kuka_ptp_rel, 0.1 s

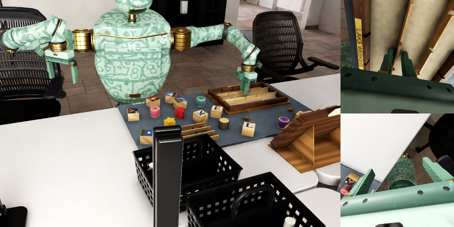R joints 123 74 -76 133 -120 135 -137, 397 -303 195, 1 -1 -100, -51 -86 0, 110. L joints 107 121 -95 120 119 -100 -48, 287 558 38, 0 -1 -100, 98 22 0, 20. Torso joints 143. Base. Camera 1599 -49 681, -86 15 -49, 15 99 3

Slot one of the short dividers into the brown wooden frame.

R: PTP_REL {A1 -0.01, A2 -0.05, A3 -0.01, A4 -0.03, A5 -0.01, A6 0.00, A7 0.02}
L: PTP_REL {A1 -0.89, A2 0.09, A3 2.14, A4 0.17, A5 1.70, A6 -1.32, A7 0.67}
